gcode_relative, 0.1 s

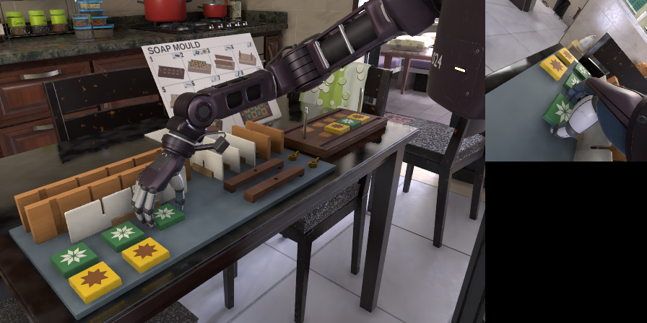R 522 -118 784, 0 0 -100, 65 76 0, 49, tips 13 8 105, 18 70 106, 3 70 105, -11 69 103, -23 67 92. Base. Camera 349 471 1166, 4 -91 -42, -100 -4 -1

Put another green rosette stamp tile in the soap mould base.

G91 G1 X0.3 Y0.1 Z0.5 A0.0 B0.0 C0.0 S34.5
M100 (index) 0.0 -1.3 0.0
M100 (middle) 0.0 -0.9 0.0
